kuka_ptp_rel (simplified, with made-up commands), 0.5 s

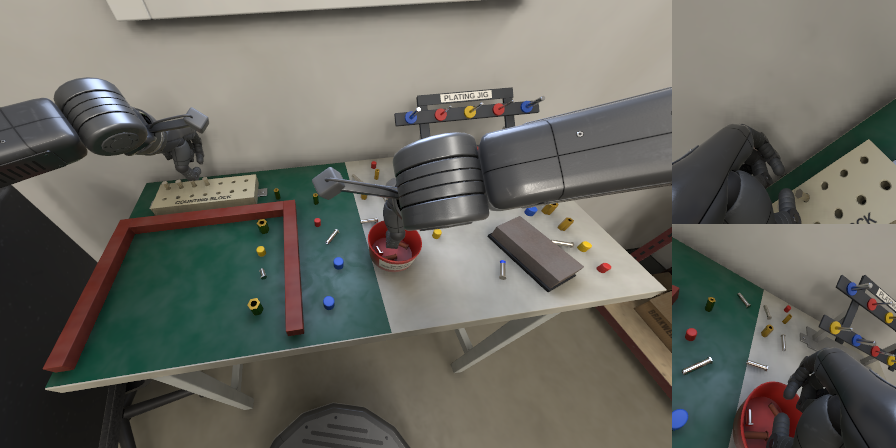R joints 131 24 -110 124 73 -76 105, 444 -43 59, 0 0 -100, 100 -5 0, 8, tips 17 31 106, 18 63 107, 6 44 72, -10 40 64, -21 39 58. L joints 125 67 -112 109 61 -63 63, 566 356 65, 12 2 -99, -96 -23 -12, 7, tips 17 -32 106, 18 -63 108, 6 -44 74, -10 -40 66, -22 -39 60. Torso joints 179. Base. Camera 161 11 406, 64 9 -76, 12 -99 -2

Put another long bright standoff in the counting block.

R: PTP_REL {A1 -1.70, A2 -19.39, A3 0.40, A4 -17.00, A5 14.45, A6 -15.47, A7 28.62}
R: GRIP(14.5)
R: SET_thumb({thumb_x 0.0, thumb_y -1.8, thumb_z 1.0})
R: SET_index({index_x -0.2, index_y 2.4, index_z 0.1})
R: SET_middle({middle_x 0.0, middle_y -0.4, middle_z 2.9})
R: SET_little({little_x -0.4, little_y 0.1, little_z 1.2})
L: PTP_REL {A1 0.02, A2 -0.08, A3 0.01, A4 0.01, A5 0.00, A6 -0.07, A7 0.06}
L: GRIP(7.0)
